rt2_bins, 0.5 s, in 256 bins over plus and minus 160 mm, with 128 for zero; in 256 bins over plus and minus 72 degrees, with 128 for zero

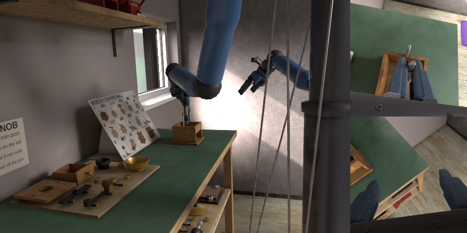R 623 -149 1041, 64 30 -71, 42 -91 0, 94. L 672 169 1002, 55 -40 -74, -59 -81 -1, 11. Base. Camera -799 655 1219, 94 -27 -18, -29 -96 -6

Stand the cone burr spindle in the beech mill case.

0 128 128 128 128 128 128 0 128 128 106 128 128 128 255 128 128 128
